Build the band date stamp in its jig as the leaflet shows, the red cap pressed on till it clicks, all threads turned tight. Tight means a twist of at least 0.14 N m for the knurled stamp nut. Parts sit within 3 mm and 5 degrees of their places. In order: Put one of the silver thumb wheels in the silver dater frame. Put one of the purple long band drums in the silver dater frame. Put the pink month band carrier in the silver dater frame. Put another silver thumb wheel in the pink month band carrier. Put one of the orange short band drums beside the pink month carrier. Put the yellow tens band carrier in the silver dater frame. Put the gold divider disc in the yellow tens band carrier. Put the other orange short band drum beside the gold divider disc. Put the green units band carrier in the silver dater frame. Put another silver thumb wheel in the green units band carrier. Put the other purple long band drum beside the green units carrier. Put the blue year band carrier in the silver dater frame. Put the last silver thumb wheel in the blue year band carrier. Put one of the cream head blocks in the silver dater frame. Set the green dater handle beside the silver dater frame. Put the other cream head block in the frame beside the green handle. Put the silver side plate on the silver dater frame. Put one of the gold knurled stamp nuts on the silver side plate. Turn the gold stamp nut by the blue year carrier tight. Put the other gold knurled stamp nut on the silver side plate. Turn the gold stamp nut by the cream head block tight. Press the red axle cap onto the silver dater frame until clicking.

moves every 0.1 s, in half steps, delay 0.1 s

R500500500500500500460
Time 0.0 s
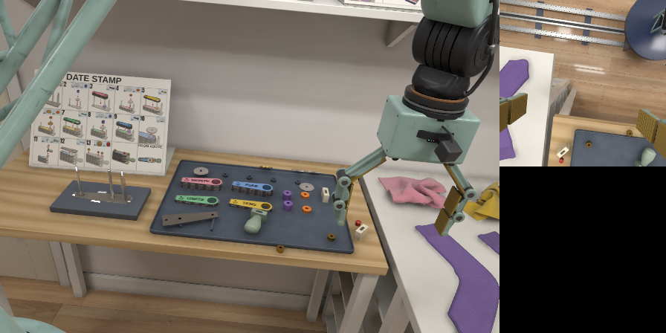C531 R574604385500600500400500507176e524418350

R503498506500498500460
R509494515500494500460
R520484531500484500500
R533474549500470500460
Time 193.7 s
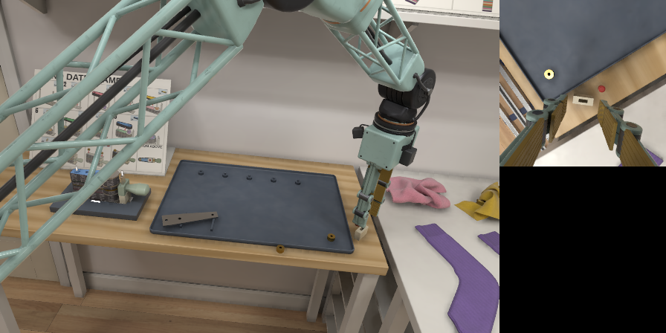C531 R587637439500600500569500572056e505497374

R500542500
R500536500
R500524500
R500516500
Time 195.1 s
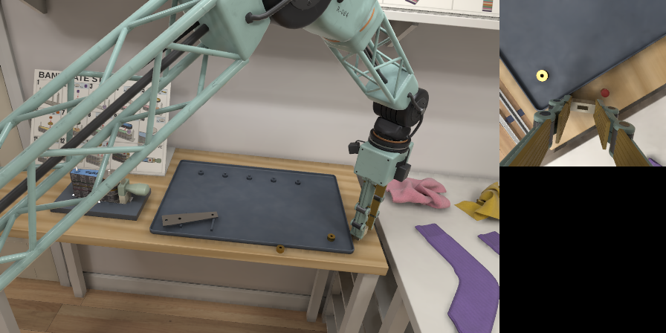C531 R587647439500600500569500572041e508502376

R500492500
R500482500
R494460501
R486438502500498500500
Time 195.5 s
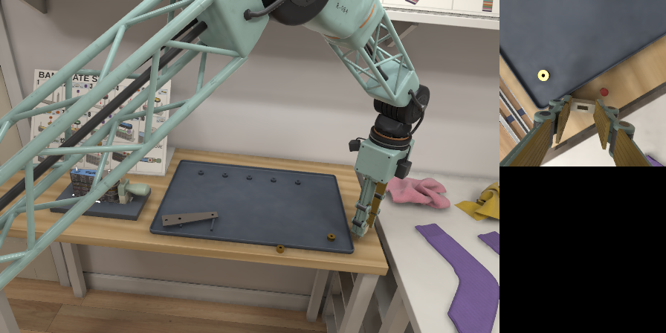C531 R587645439500600500569500572041e507501376

R470424503500496500500
R450430507498494500500
R428442508498492502500
R411452512498490502500
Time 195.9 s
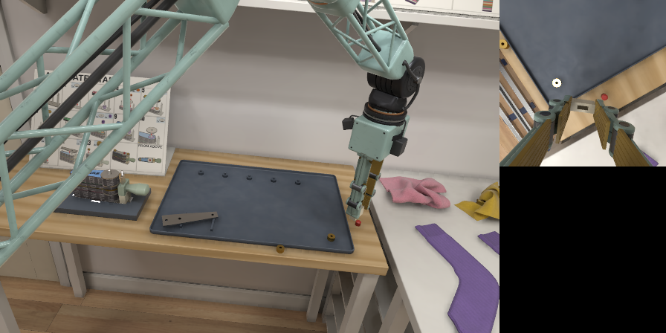C531 R576628441501600501566499575041e496487373

R399466514498490502500
R391478515498488502500
R391488513497486505500
R391490513497486505500
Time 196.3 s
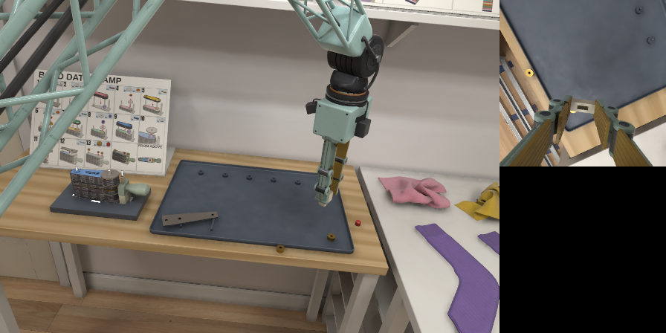C531 R553623443502600501559498581041e481475372

R391492515499486504500
R389492513499486504500
R389492513499484504500
R391492513499484504500
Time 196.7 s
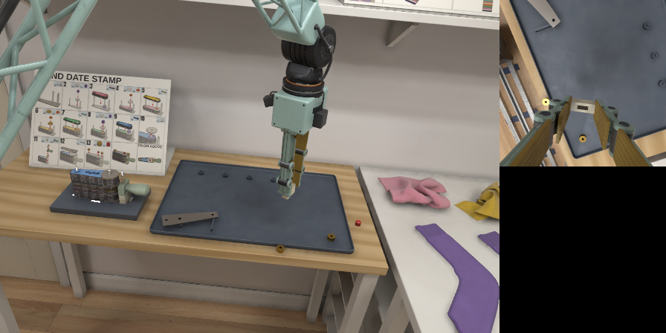C531 R533621446502600500551499586041e471469372

R391494513499484504500
R391494515499484504500
R389494515499482504500
R389492515499482504500
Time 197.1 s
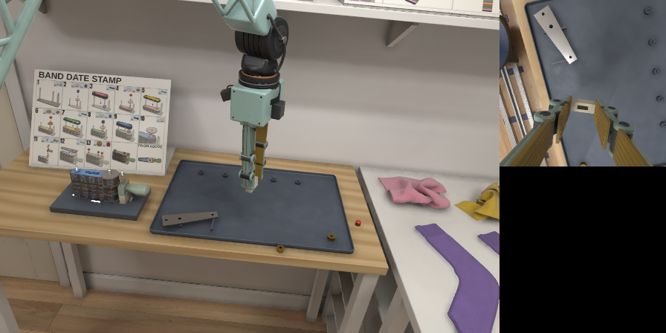C531 R509620449502600500541499591041e457463372

R391492513501484506500
R391492513501484506500
R389492513501484504500
R389494515499486504500
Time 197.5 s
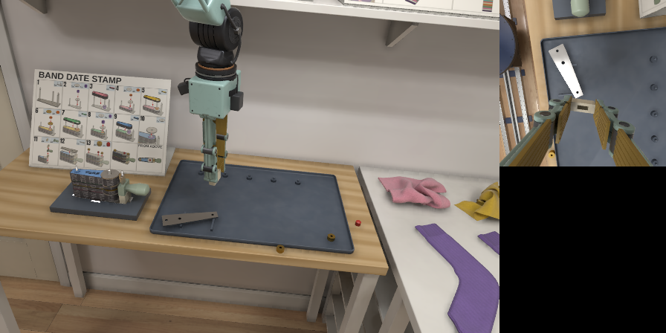C531 R482618452502600501527499596041e441456371

R389492515499486504500
R391494515499486504500
R391492515499486504500
R389494515499486504500
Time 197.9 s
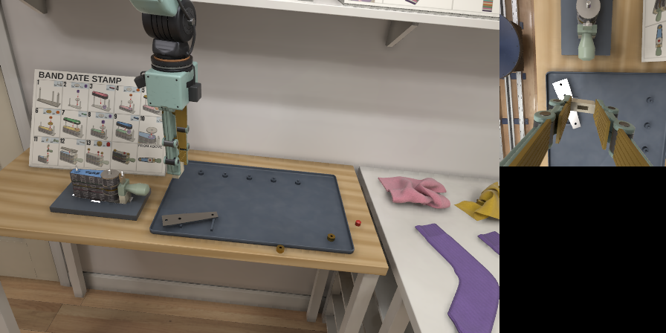C531 R461616455502600500518500598041e431454371

R389494513501488504500
R393496515501490504500
R407498512501492506500
R425504511499494506500
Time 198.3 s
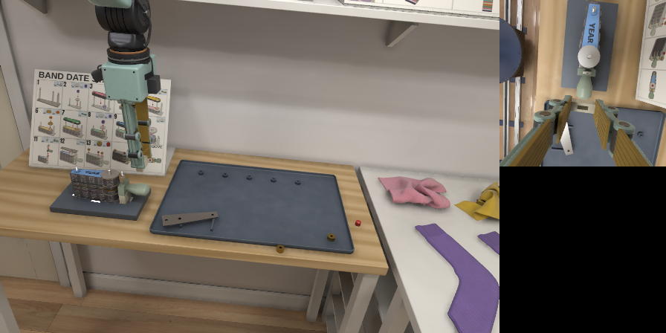C531 R436615458502600500509500600041e417452371

R444506508
R465508506501498504500
R482506503
R492504501
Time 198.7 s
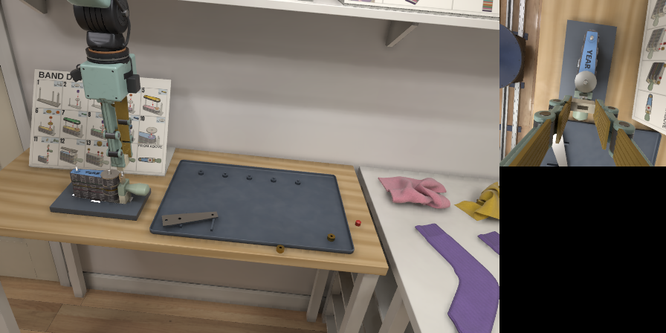C531 R427616459501600500508500600041e414452372

R496504503
hold
hold
hold
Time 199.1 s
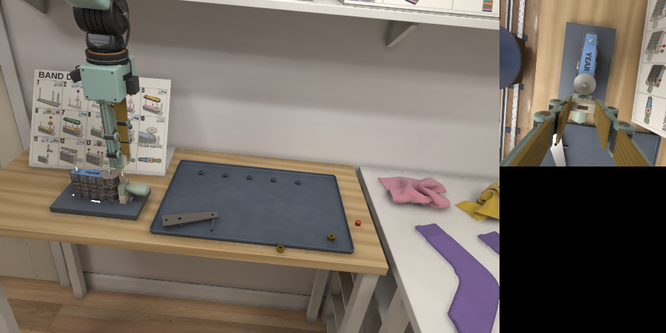C531 R426617459500600500508500600041e414453372

hold
R500504500
R500510498
R500512500
R500512500
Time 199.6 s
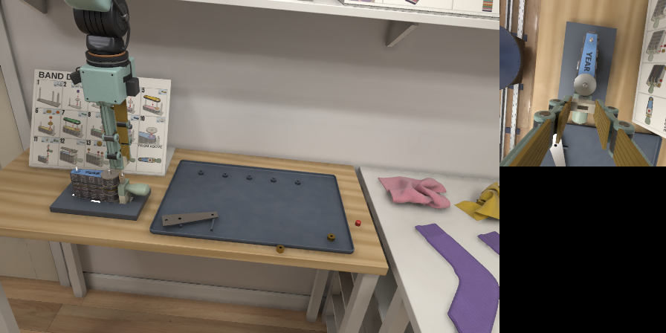C531 R426619459500600500508500600041e414453373

R500510500
R500512500
R500510500
R500512500
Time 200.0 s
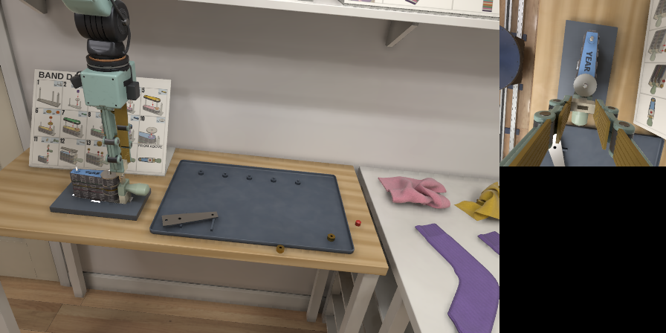C531 R426621459500600500508500600041e414454375

R500510500
R500510500
R500510498
R500512498
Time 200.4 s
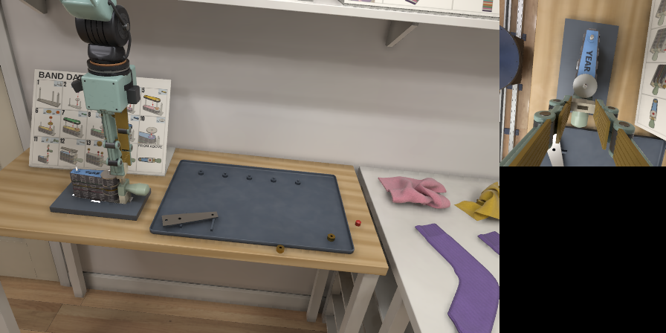C531 R426623459500600500508500600041e415455376

R500512500
R500510500
R500510500
R500510500
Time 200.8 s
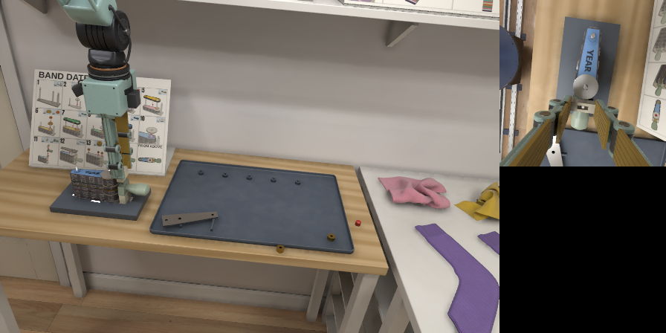C531 R426625459500600500508500600041e415456377

R500510500
R500510500
R500512500
R500512500
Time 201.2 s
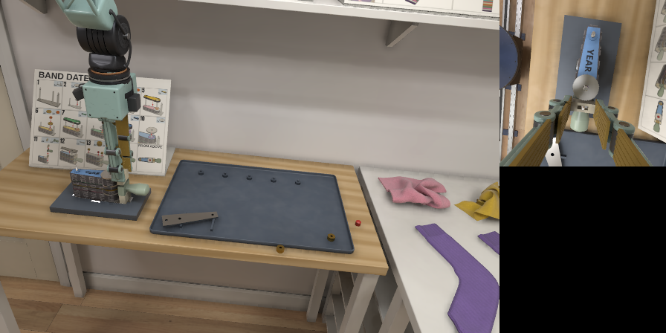C531 R426628459500600500508500600041e415456379

R500508500
hold
hold
R500500500500500500514
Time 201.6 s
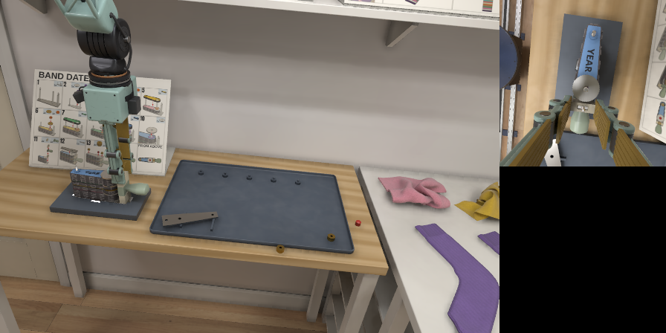C531 R426629459500600500508500600041e415457380

hold
hold
hold
R500496502
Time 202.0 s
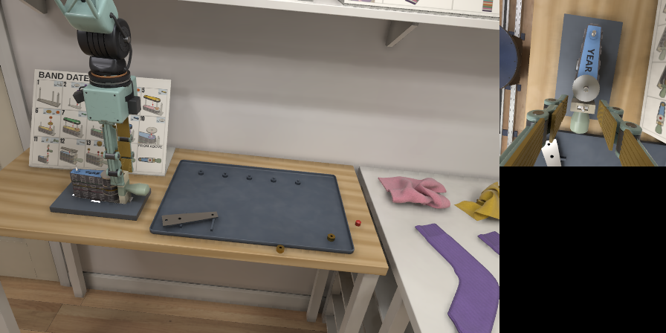C531 R426629459500600500508500600055e415457380

R500486500
R502474498500494500500
R507460495500480500500
R515456493498462500500
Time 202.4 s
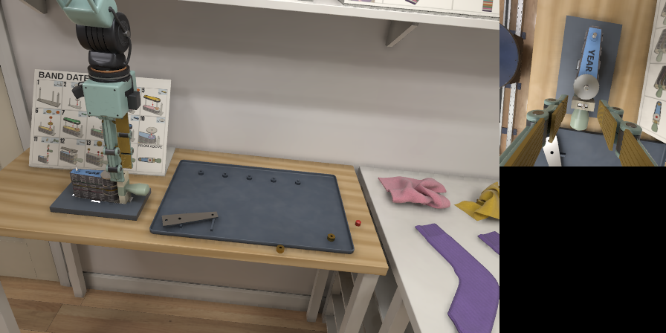C531 R427625459500600501504499600055e415456378

R523460490498442500500
R526472485498430500500
R527484483500426500500
R530490485500426498500
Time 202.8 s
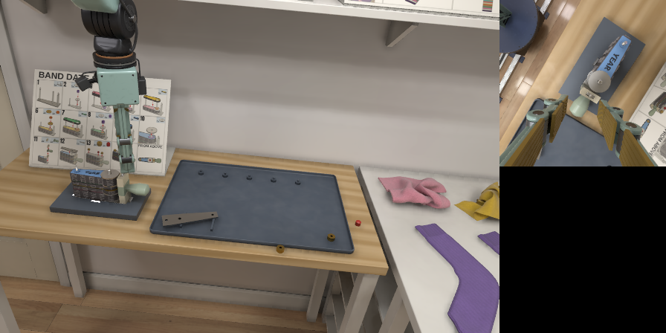C531 R432617456499600501453499588055e417452370

R530496485500426498500
R528500485498426498500
R528504485498424498500
R526506487498424498500
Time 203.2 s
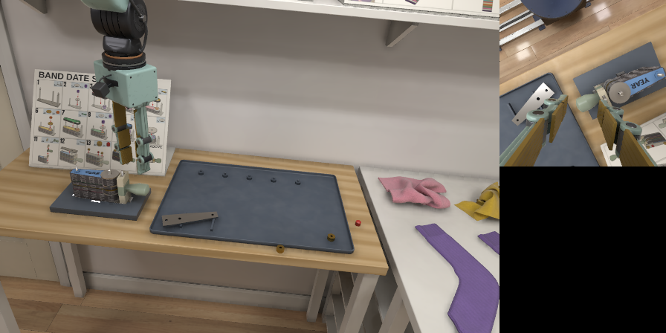C531 R438617453500600500417500555055e419451369

R526506485500426500500
R524506486500426500500
R526508487500426498500
R524510488500426498500
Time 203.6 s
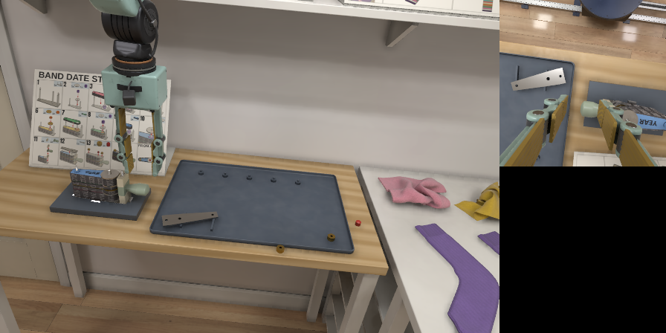C531 R444618450499600500400499494055e423451368

R522512488500426498500
R522510488500426498500
R524512488500426498500
R524514486500426498500
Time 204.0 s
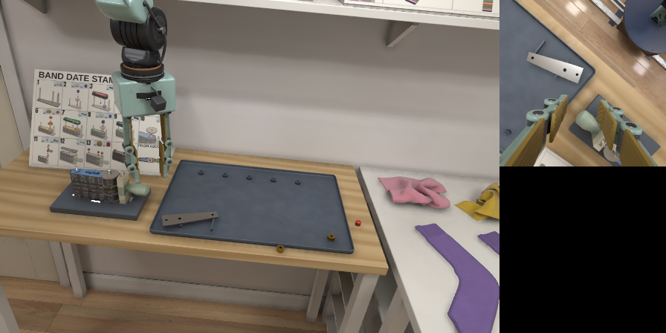C531 R449621447500600500419500441055e426452368

R522516488500426498500
R522518488500426500500
R524520488500426500500
R524524488500426498500
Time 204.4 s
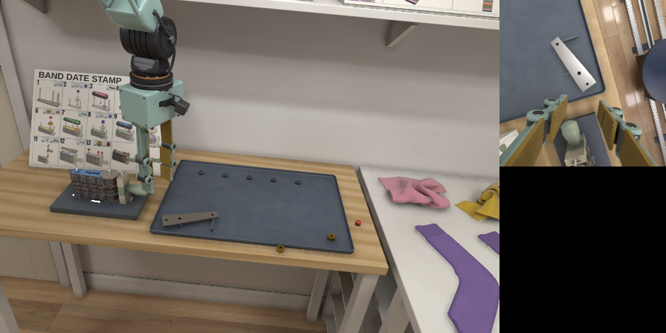C531 R454625444499600500464500407055e429453369

R522526488500426498500
R520530488500430498500
R519534491500440498500
R515536491500454500500
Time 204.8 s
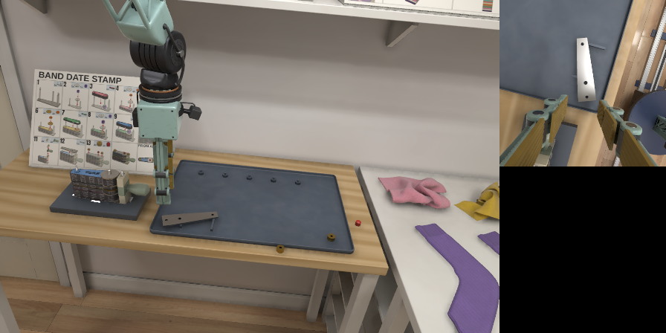C531 R459631442500600500515500401055e433455372

R513542492500474500500
R509546494
R506538497
R502522500
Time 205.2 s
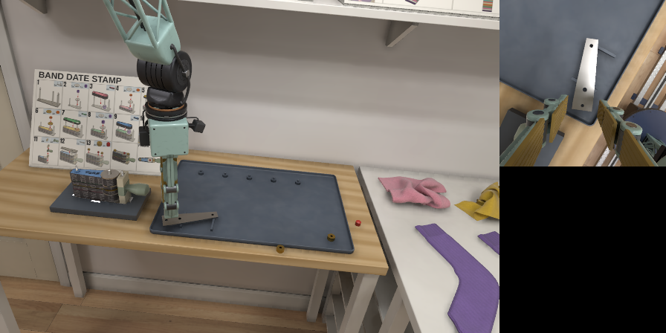C531 R461640441499600499527500404055e436458376

R500512500
R500506500
hold
R500500500
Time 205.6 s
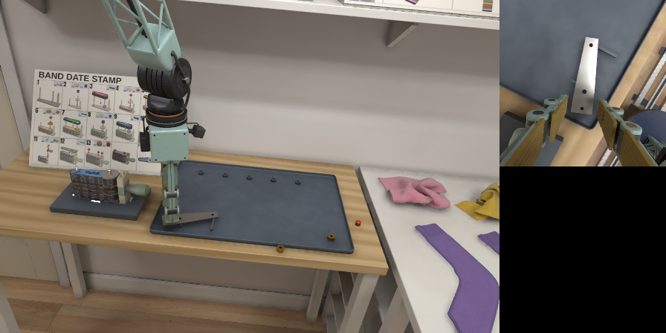C531 R461642440500600500527500404055e437460379

hold
hold
R500500500500500500494
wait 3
R500502500
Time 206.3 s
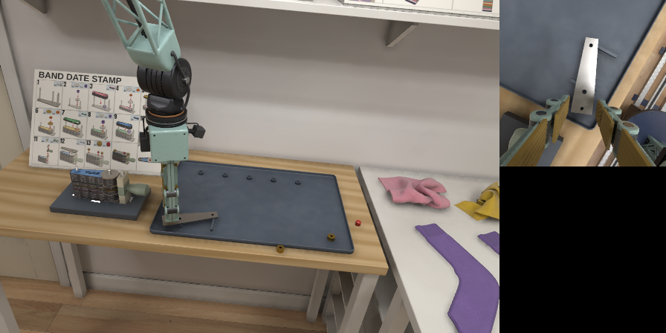C531 R461642440500600500527500404049e437460379

R500508500
R500514500
R500524500
R500528500
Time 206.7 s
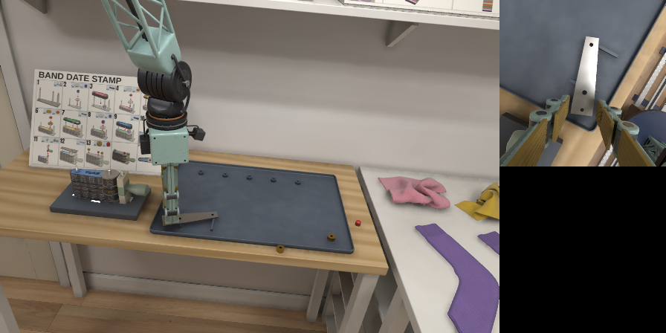C531 R461645440500600500527500404049e437462381

R500522500
R500512500
R500504500
hold
